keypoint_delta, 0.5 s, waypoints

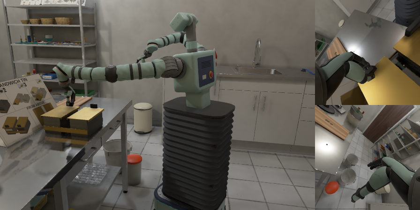R -121 297 1908, 0 100 0, -83 0 56, 81, tips 13 -10 103, 18 89 104, 3 90 105. L -503 430 1387, -8 93 -35, -21 -36 -91, 11, tips 13 -29 104, 18 -53 106, 4 -52 105. Base. Camera 538, 0 29 96, 100 -2 0

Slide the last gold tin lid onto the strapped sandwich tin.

R500500499499500501499500501 L500502500496492484502504510t500508500i500494499m500492500 B500500500
